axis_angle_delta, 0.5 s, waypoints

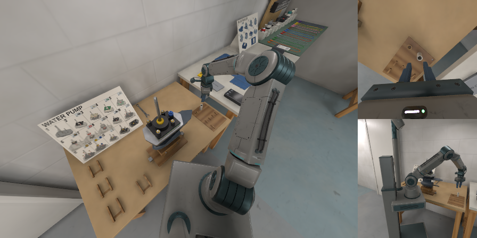R 622 86 130, -1 0 -100, 99 12 -1, 31. Base. Head 9 55. Camera -5 161 740, 57 9 -82, 15 -99 0

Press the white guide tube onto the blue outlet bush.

position: 1.0 -0.4 -5.2; rotation: 0.06 -0.66 -0.75 0.8
base: 0.0 0.0 0.0
